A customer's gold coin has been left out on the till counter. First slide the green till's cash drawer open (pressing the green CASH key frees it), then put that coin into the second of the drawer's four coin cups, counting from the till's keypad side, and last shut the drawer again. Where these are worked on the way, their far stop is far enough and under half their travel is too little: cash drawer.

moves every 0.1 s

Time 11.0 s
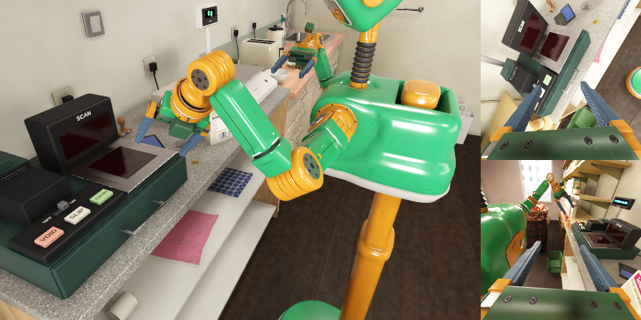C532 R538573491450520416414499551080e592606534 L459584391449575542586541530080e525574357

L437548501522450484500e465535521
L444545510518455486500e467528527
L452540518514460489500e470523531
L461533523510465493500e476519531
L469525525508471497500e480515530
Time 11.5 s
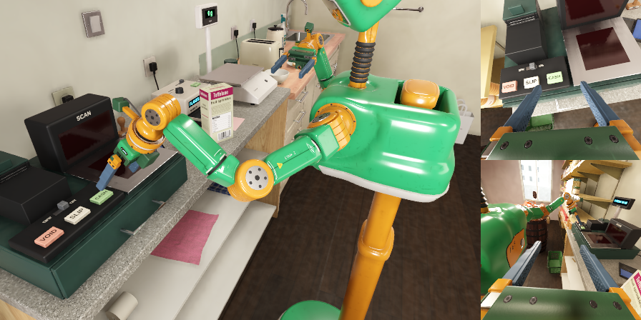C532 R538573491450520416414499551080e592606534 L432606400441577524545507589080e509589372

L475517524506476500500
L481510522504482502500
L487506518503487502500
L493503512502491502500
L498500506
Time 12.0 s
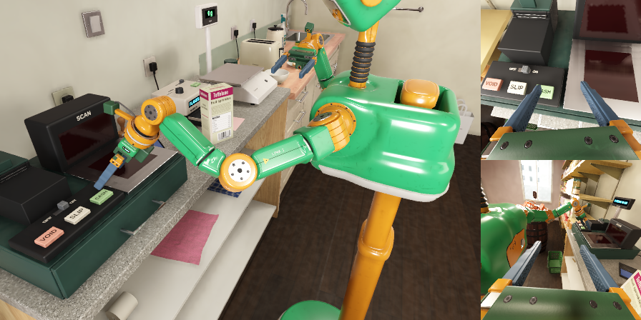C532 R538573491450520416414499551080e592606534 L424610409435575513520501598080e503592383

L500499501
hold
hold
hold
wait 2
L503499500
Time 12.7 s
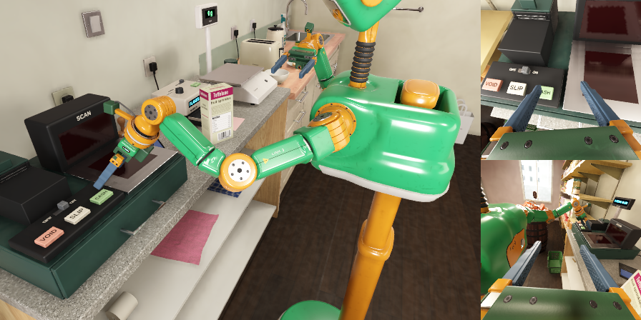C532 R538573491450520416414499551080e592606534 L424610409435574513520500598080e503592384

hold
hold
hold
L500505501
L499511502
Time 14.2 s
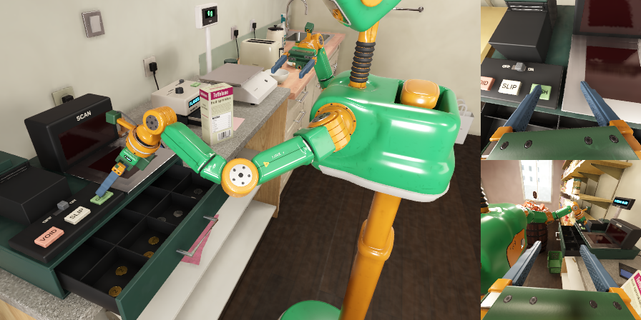C532 R538573491450520416414499551080e592606534 L423615410435574513520501598080e504595383

L510481494501501499500
L523484483
L535493474500502499500
L534500473500502498500
L527503478500502498500
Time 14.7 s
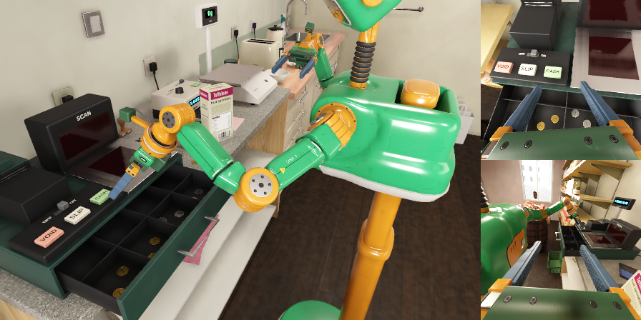C532 R539573490450520416414499551080e592606534 L437610400436576515523500597080e511593370

L523504481
L522505484499501498500
L521510486499502498500e519502486
L520517486500503498500
L519521484500502497500
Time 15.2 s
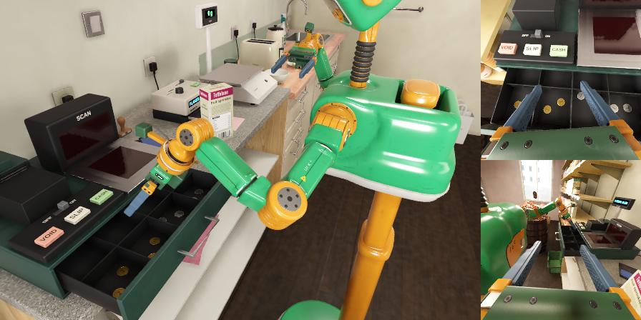C532 R539573491450520416414499551080e592606534 L447616392439577518527500596080e522594361

L519524482499502497500
L521532481499503497500
L525532481499503497500
L529520483499502497500
L529507486499502498500
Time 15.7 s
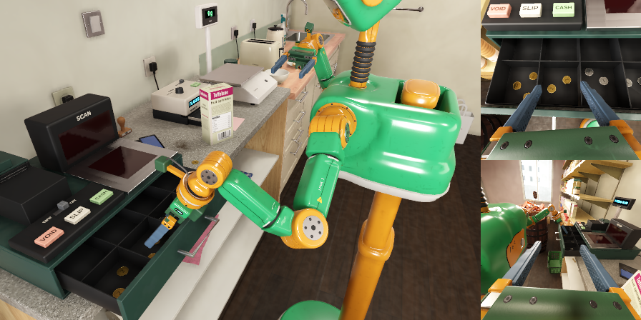C532 R538573491450520416414499551080e592606534 L459628382443580520532500595080e534609362

L524502490500501498500
L523501491
L527501489
L531501487500501499500e523505498
L532501486e527500495
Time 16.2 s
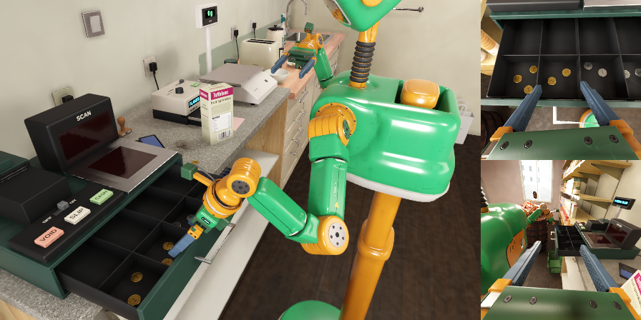C532 R538573491450520416414499551080e592606534 L473628376444580520534500594080e544614362

L528501488e524499497
L521501491e517499499
L513501494e510499499
hold
L502502499
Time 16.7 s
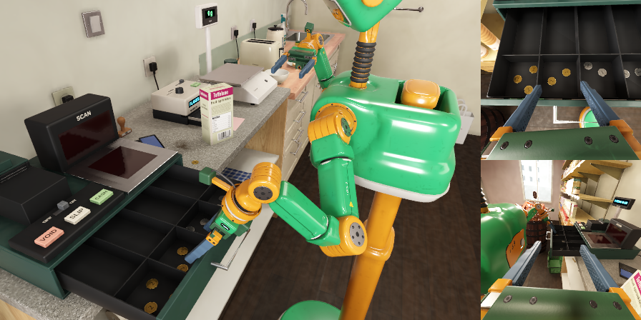C532 R538573491450520416414499551080e592606534 L480628372445581520534500594080e552614361

hold
hold
L493500506501500501500
L483498515502501503500
L471495526502502506500
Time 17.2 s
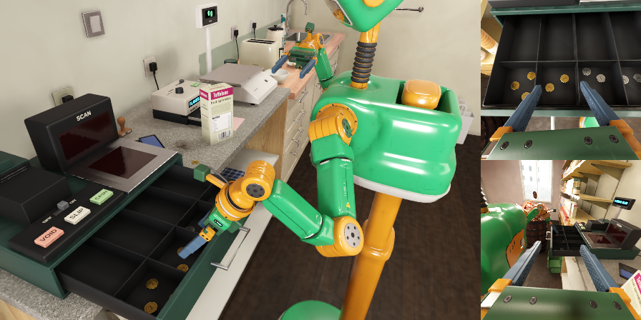C532 R539573490450520416414499551080e592606534 L475628377443579522535499594080e550613361

L465493536503502508462
L469491544503503508500
L477491550502504507500
L489491554502504505500
L499491555502504503500
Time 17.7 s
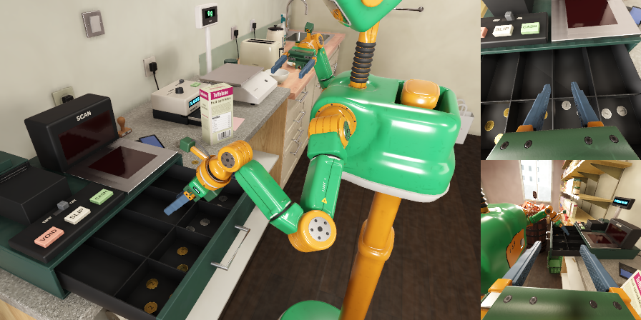C532 R538573491450520416414499551080e592606534 L464624400437572528540500592042e537610361

L504491556501505502500
L506491556501506501500
L505493545501505501500e471464499
L504496533501504500500e477467502
L504497527501503499500e479486510
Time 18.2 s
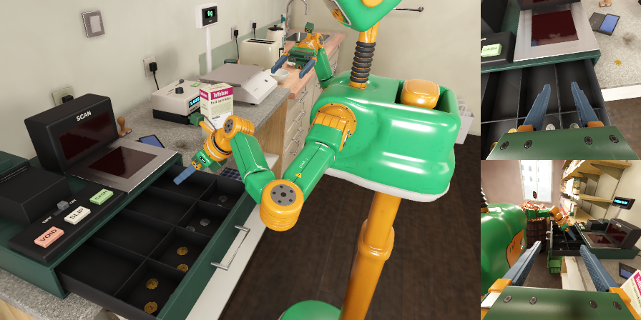C532 R538573491450520416414499551080e592606534 L466622425438572532547501588042e522594361

L504497528501503498500e477512523
L504498539500504497500e469528542
L505498551499505496500
L505496557497505495500e466509562
L505496557496505494500e471491558
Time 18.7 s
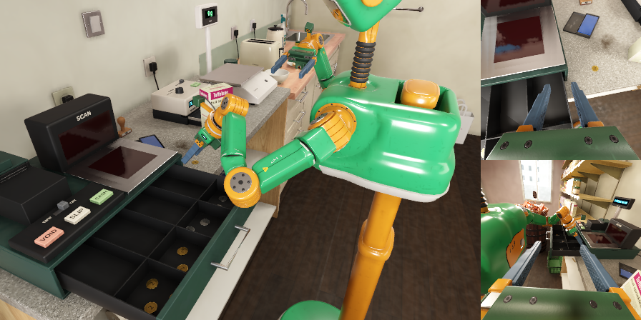C532 R538573491450520416414499551080e592606534 L468620450447578533553500585042e506602385

L504497555496504493500e478481552
L503500552496504493500e486482550
L501511547497504494500
L498525542499503495500
L495539532500502497500
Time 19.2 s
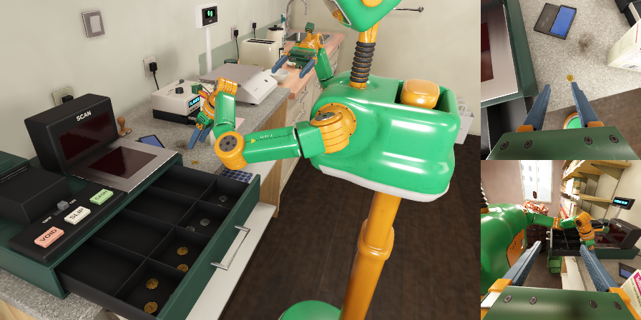C532 R539573491450520416414499551080e592606534 L469625475457586529558501582042e500596412

L494546520
L495541511
L496531505
L498518502
L500507499501500499500
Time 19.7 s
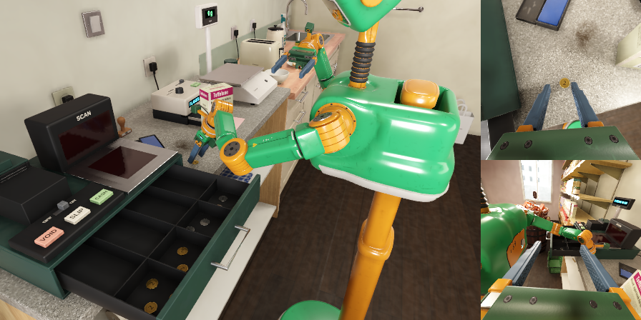C532 R539573491450520416414499551080e592606534 L466643483458586530559500581042e503603416

hold
hold
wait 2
L500500498
L500500497
hold
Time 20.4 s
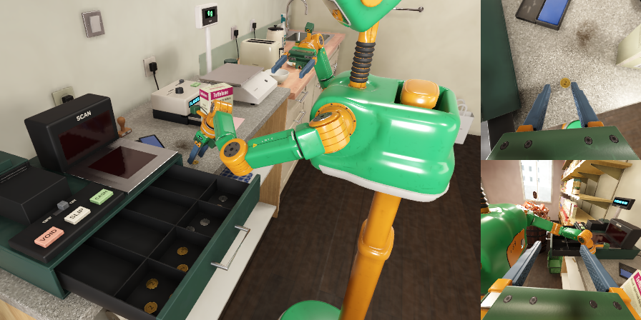C532 R539573491450520416414499551080e592606534 L466644482459586530559500581042e503603416

hold
hold
L500500500
L499501502
L499502503
L498502503
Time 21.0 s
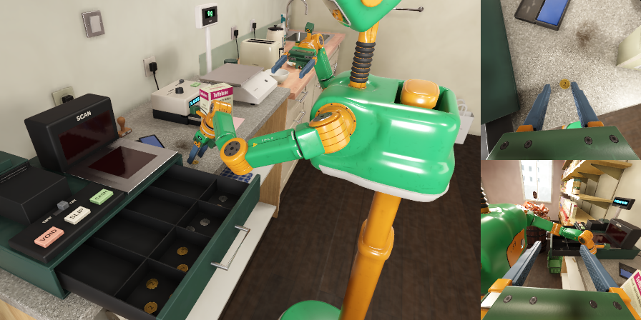C532 R539573491450520416414499551080e592606534 L465644483459586530559500581042e503603417

L498501503
L499501503
L499502503
L499502503
L499502503
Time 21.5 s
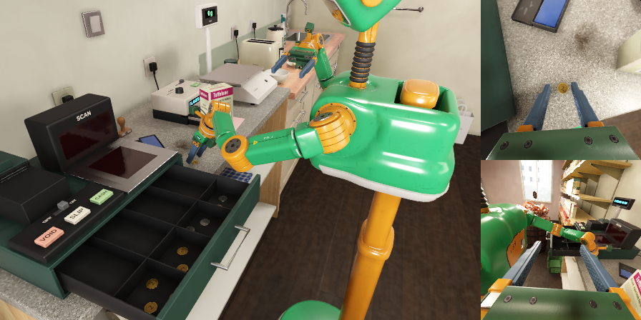C532 R539573491450520416414499551080e592606534 L464645486459586530559500581042e504602420

L499503501
L500505499
L500506499
L500506499
L501505499
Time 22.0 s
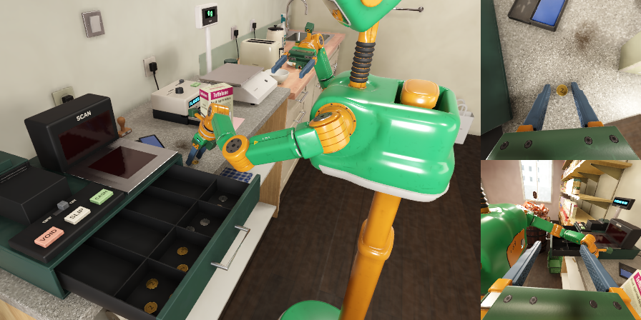C532 R539573491450520416414499551080e592606534 L463648487459586530559500581042e504603421

L501505499
L501500499
hold
hold
hold
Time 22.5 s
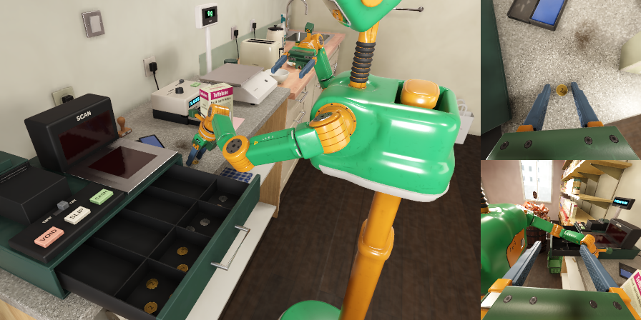C532 R539573491450520416414499551080e592606534 L464648487459586530559499581042e505603420

hold
hold
L500500499500500500477
hold
hold
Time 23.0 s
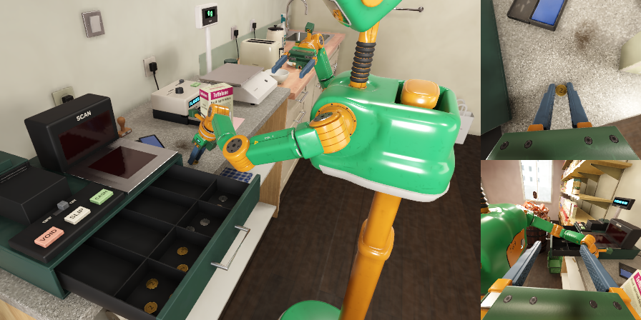C532 R539573491450520416414499551080e592606534 L464648487459586530559500581023e505603421

L501500498
L501499498
L502493498500500500495
L502486498
L502483497
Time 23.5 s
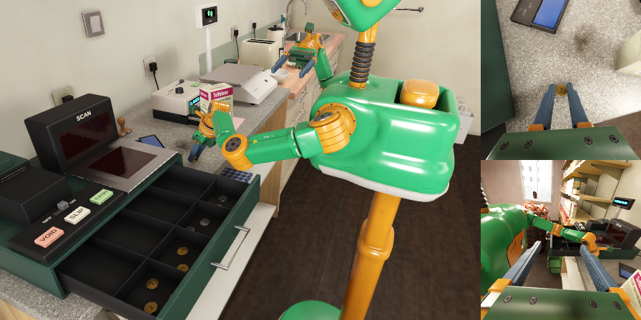C532 R539573491450520416414499551080e592606534 L464644487459586530559500581023e504602420

L503483497
L502489497
hold
hold
hold
L499489496
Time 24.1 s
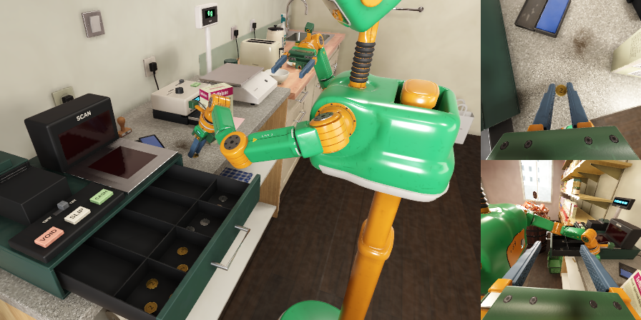C532 R539573491450520416414499551080e592606534 L464641486459586530559500581023e503600420

L497476491
L495463485500499500500
L495456479500498500500
L495458469500497499500
L496466459500495499500
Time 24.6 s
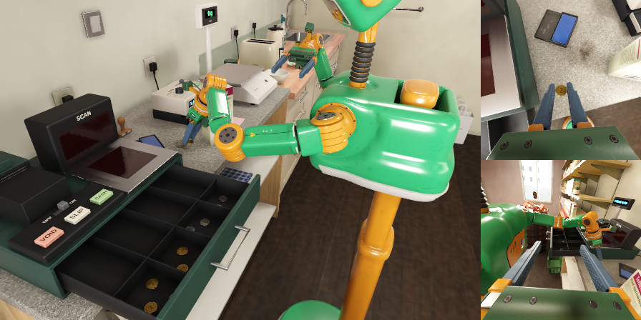C532 R539573491450520416414499551080e592606534 L462622477458586529557499582023e499592414

L498478451499494499500
L500489445499493498500e498494461
L501495442499493498500e502493453
L502497442498493498500e506491454
L502499442498493498500
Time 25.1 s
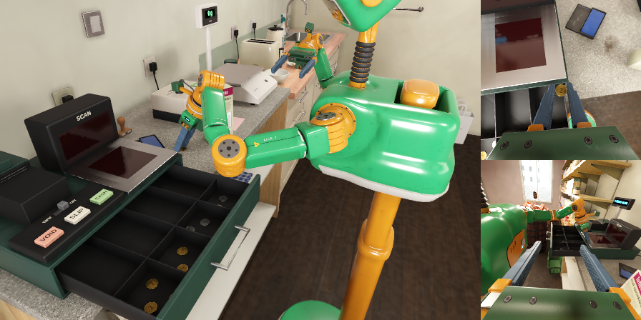C532 R539573491450520416414499551080e592606534 L461615451457587525548499588023e499588391

L502500442499493498500
L503501442499493498500
L503502442498493498500
L502503443498493498500
L502504443499493499500
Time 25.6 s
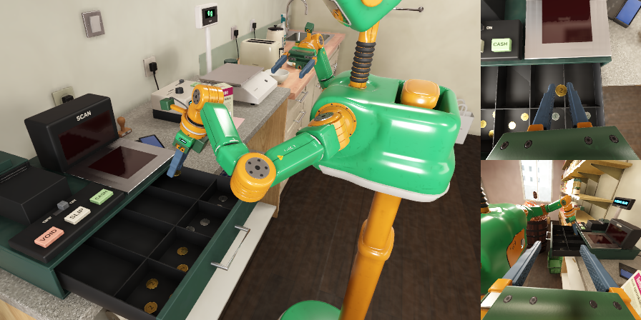C532 R539573491450520416414499551080e592606534 L461616417457589518536499593023e511585368

L502505443499492499500
L503505442498493499500
L503508444498493499500
L503513448499493499500
L502522456499495499500
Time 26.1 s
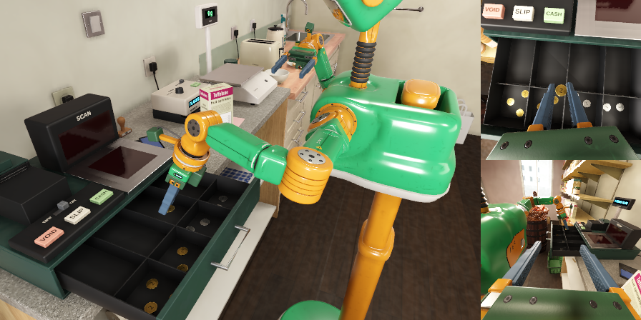C532 R539573491450520416414499551080e592606534 L462620387458590511523499597023e531572355

L501530465498496499500
L501536475498497500500
L501538482499498500500
L502530489499498500500
L502521494
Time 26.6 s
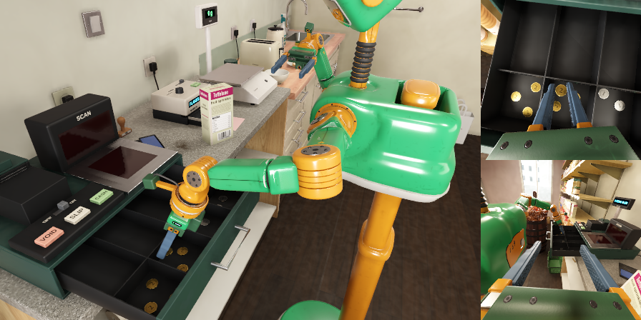C532 R538573491450520416414499551080e592606534 L461638374458590508518500598023e534571354

L502515498
L502510500
L502505501
hold
hold
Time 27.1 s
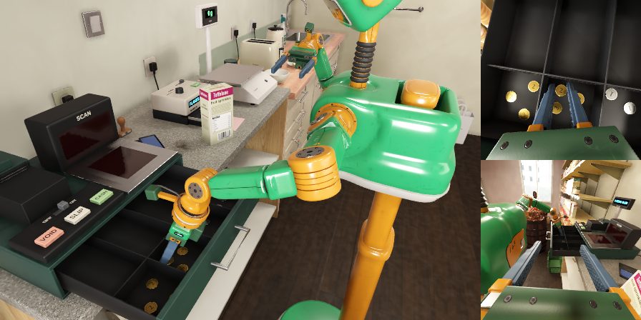C532 R538573491450520416414499551080e592606534 L462643374458590508518500598023e533572354

hold
hold
hold
L501499502
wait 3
L502500500500500500510
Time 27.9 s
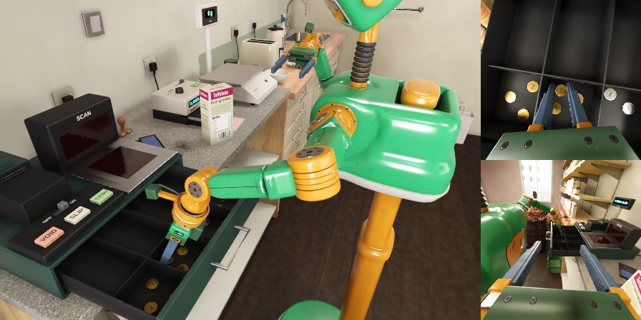C532 R538573491450520416414499551080e592606534 L462643375458590508518500598023e532572354

hold
hold
hold
L501493500
L502483500
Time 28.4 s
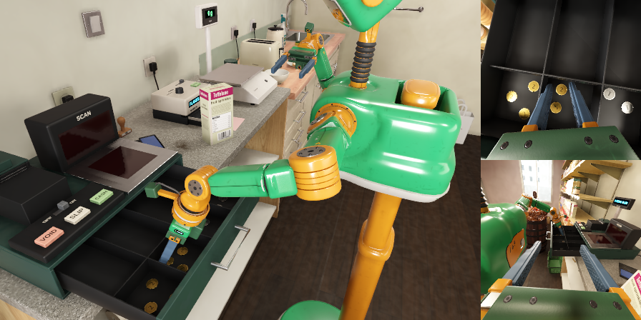C532 R538573491450520416414499551080e592606534 L462642374458590508518500598033e533571354

L503471500500501500500
L506458499500503500500e512496497
L510451497501504500500
L516452494501505500500
L527464488500506500500
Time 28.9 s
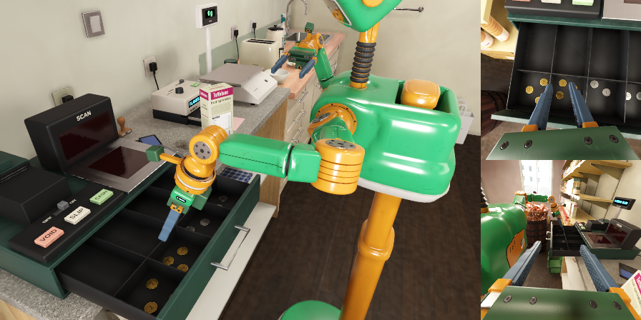C532 R538573491450520416414499551080e592606534 L467618372458590510524500597033e540568353

L538481482500506500500
L546494477500506500500
L549500475500506500500
L542511479501506499500
L529526486501505499500
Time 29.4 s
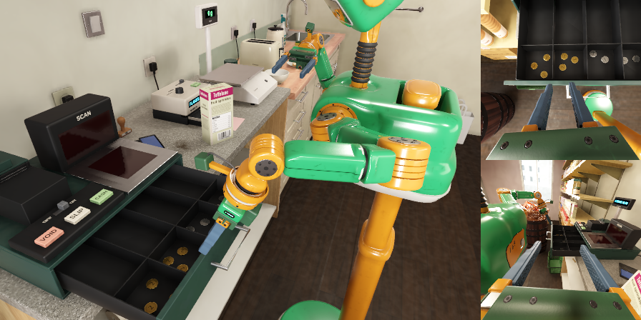C532 R539573491450520416414499551080e592606534 L488617361458590515534500594033e563566353

L515532493500504499500e512514500
L505530498499503499500e501512498
L501521500
L501509500
hold
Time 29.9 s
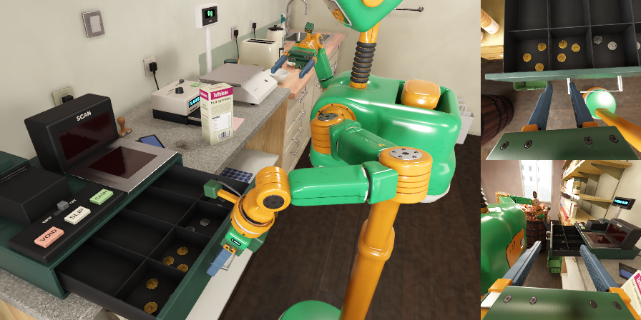C532 R538573491450520416414499551080e592606534 L491630359459590517538500593033e566571352

hold
hold
L493500504
L485500507501500501500
L476500510501500503500
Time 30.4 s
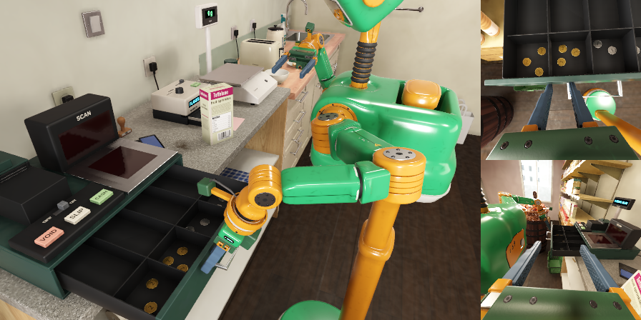C532 R539573491450520416414499551080e592606534 L487629361458589517538500593033e563571352

L469499514501500505500
L461499518502501506500
L456499520503501506500
L455500520502500506500
L455499521502500507500
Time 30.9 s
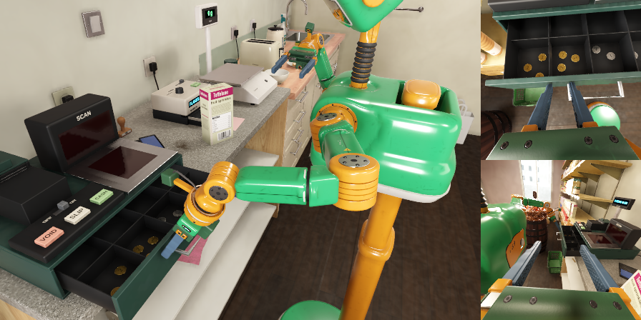C532 R539573491450520416414499551080e592606534 L465629371450584521539499592033e546573350

L456499521502500508500
L457498520502500508500
L458498519503500507500
L461498518502500506500
L470498514501500505500
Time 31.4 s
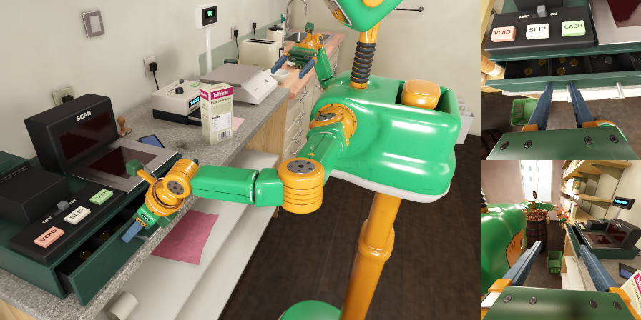C532 R538573491450520416414499551080e592606534 L442629382442577526540499592033e528578355

L480499509
L487499506500500502500
L490498505
L490499505
L491499505
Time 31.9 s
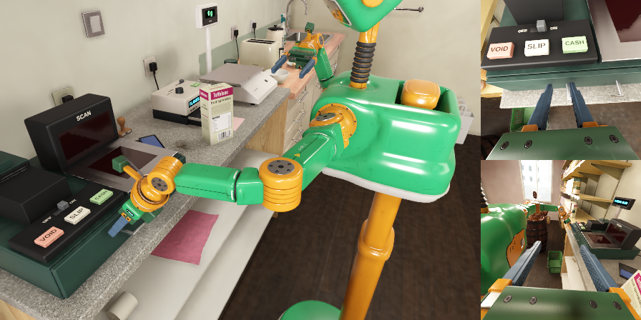C532 R539573491450520416414499551080e592606534 L434629385441576526540500592033e521581359

L495499503
hold
hold
hold
L505495498
L512489495500500501540
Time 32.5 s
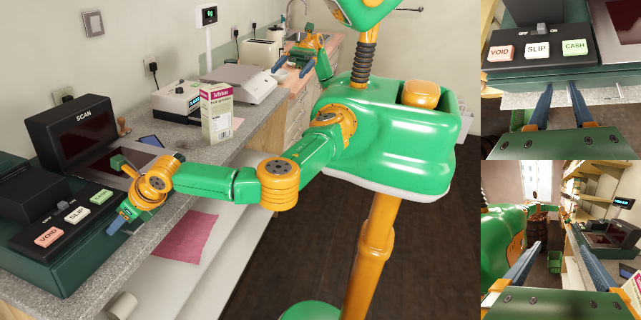C532 R538573491450520416414499551080e592606534 L434629386440576526540500592033e520581360

L519479492500500501540
L523470491501500500537
L523465491
L521465492
L515472495e506500496
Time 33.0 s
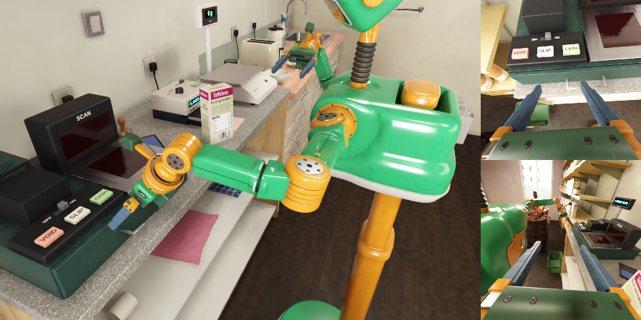C532 R539573490450520416414499551080e592606534 L445613380440575526540500592080e530577354

L510481497
L505491499
hold
L502499500
L502499500
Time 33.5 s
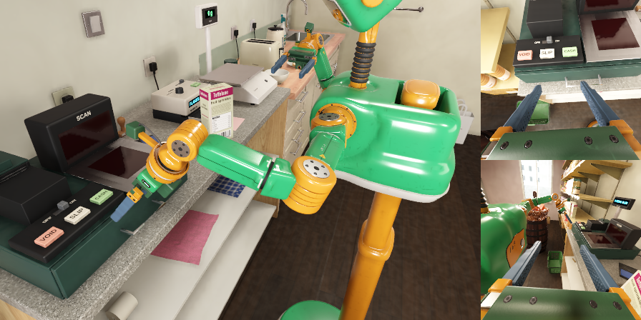C532 R538573491450520416414499551080e592606534 L447608379440576526540500592080e531578354

hold
hold
hold
hold
hold
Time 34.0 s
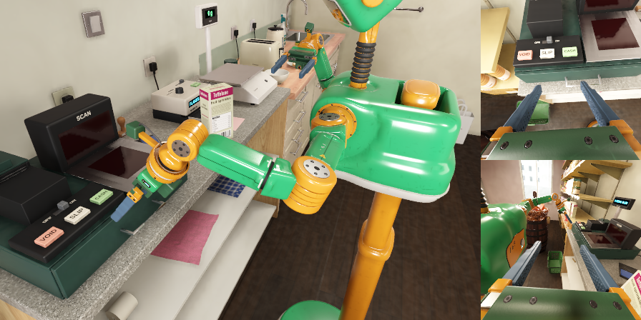C532 R538573491450520416414499551080e592606534 L447608379440576526540500592080e531578354

hold
hold
hold
hold
hold
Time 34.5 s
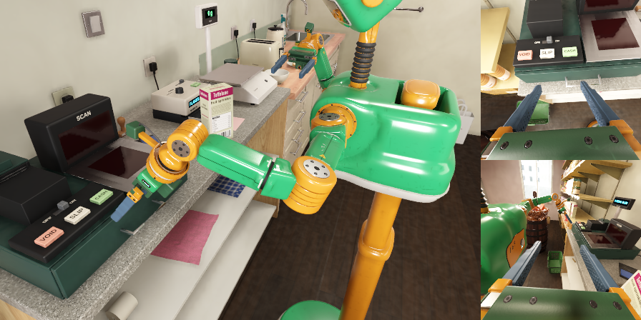C532 R538573491450520416414499551080e592606534 L447608379440576526540500592080e531578354

done
